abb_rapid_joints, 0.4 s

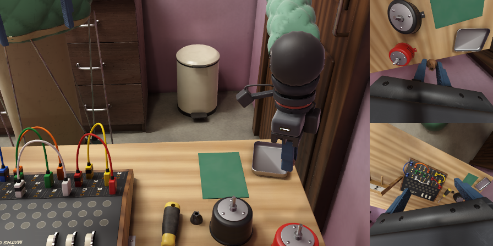R joints 98 53 -82 125 -78 99 -107, 612 -191 1115, 0 0 -100, 0 100 0, 110. L joints 87 24 -93 70 -97 82 -107, 978 104 892, 9 4 -100, -44 90 0, 25. Torso joints 641. Camera 1301 -409 1399, -63 51 -59, 63 78 -1
T_ROB_R: MoveAbsJ [98.3,52.7,-82.4,124.9,-78.2,98.5,-106.7], vmax, fine, tool0;
T_ROB_R: g_MoveTo 110.0;
T_ROB_L: MoveAbsJ [86.7,24.3,-93.5,70.4,-96.8,82.1,-107.2], vmax, fine, tool0;
T_ROB_L: g_MoveTo 24.8;
Set_torso [641.1];

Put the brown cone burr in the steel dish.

T_ROB_R: MoveAbsJ [98.2,52.8,-82.5,124.7,-78.3,98.5,-107.0], vmax, fine, tool0;
T_ROB_L: MoveAbsJ [85.8,35.6,-94.0,86.8,-98.3,83.7,-84.4], vmax, fine, tool0;
T_ROB_L: g_MoveTo 14.2;
